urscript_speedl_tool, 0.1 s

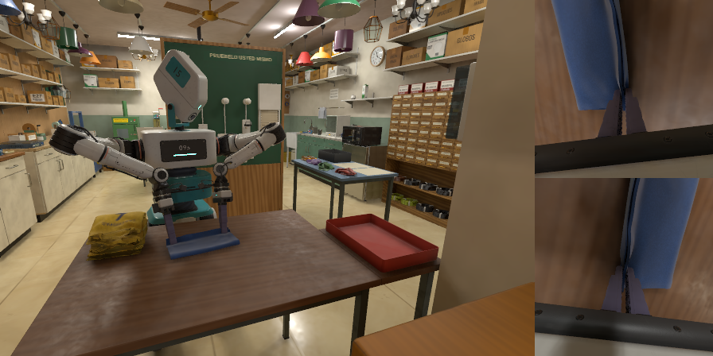R -365 484 940, 22 95 -23, 45 -31 -84, 7. L -183 483 1036, 7 95 -32, -45 32 84, 7. Base. Camera 1306, 0 24 97, 100 0 0

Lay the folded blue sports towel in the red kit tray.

speedl(in_tool([0.008, 0.014, -0.025, 0.10, 0.05, 0.01]), a=5) # right
rq_move(244) # right
speedl(in_tool([0.003, -0.016, -0.025, -0.16, 0.02, -0.01]), a=5) # left
rq_move(246) # left
set_base([0.000, 0.000, 0.00])
